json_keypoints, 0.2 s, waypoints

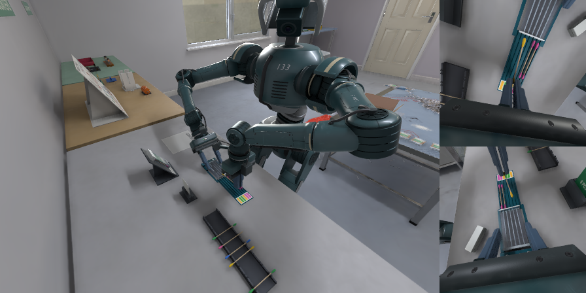R 407 10 29, -1 69 -72, 100 1 0, 51. L 409 171 47, 0 -1 -100, -99 -12 0, 4. Base. Camera 718 544 558, -44 -68 -58, -83 56 -4
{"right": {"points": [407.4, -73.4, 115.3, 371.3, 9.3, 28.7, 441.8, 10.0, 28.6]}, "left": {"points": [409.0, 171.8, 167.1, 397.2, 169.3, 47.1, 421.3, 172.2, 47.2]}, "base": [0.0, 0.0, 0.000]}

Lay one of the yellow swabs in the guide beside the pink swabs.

{"right": {"points": [406.5, -84.5, 124.0, 374.7, -2.8, 36.2, 437.4, -2.7, 36.0]}, "left": {"points": [401.4, 166.3, 153.1, 388.4, 165.1, 33.1, 414.7, 165.5, 33.2]}, "base": [0.0, 0.1, 0.000]}
